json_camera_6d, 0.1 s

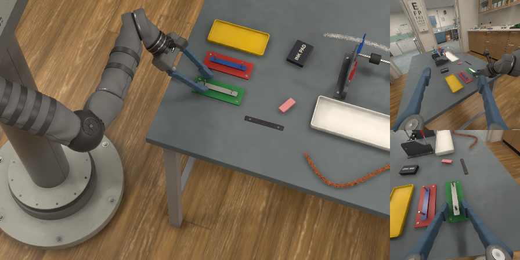R 26 -136 1700, 71 53 46, -34 83 -44, 31. L -66 -493 1634, 70 71 -10, -71 70 0, 124. Camera 2265, 1 -47 -88
{"right": {"position": [0.026, -0.136, 1.700], "rotation": [0.621, -0.156, -0.768, -0.336, 0.832, -0.441], "gripper": 0.031}, "left": {"position": [-0.066, -0.493, 1.634], "rotation": [-0.067, -0.074, -0.995, -0.711, 0.703, -0.004], "gripper": 0.124}}

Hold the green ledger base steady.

{"right": {"position": [0.026, -0.134, 1.699], "rotation": [0.622, -0.155, -0.768, -0.338, 0.831, -0.442], "gripper": 0.032}, "left": {"position": [-0.066, -0.493, 1.634], "rotation": [-0.067, -0.073, -0.995, -0.711, 0.703, -0.004], "gripper": 0.124}}
